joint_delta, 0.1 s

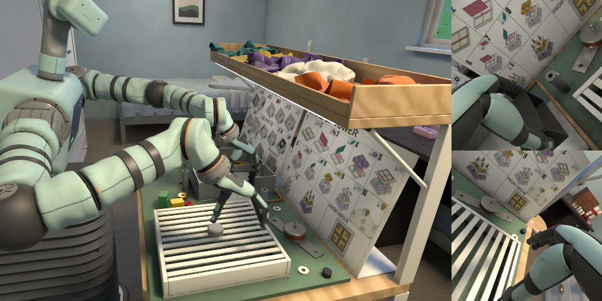R joints 10 85 15 116 92 -89 70, 487 -450 146, 0 0 -100, 97 -26 0, 81, tips 13 -10 103, 18 89 104, 3 90 105. L joints 107 0 -69 48 83 -96 100, 589 -178 114, -6 1 -100, -100 1 6, 67, tips 14 0 105, 17 -80 106, 3 -80 105. Torso joints 159. Base. Camera 296 -978 521, 27 89 -37, 96 -27 4

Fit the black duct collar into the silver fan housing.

R500501500500501500500500t500500500i500500500m500500500 L498499495496499507498485t502472499i499518500m500508499 B500500500
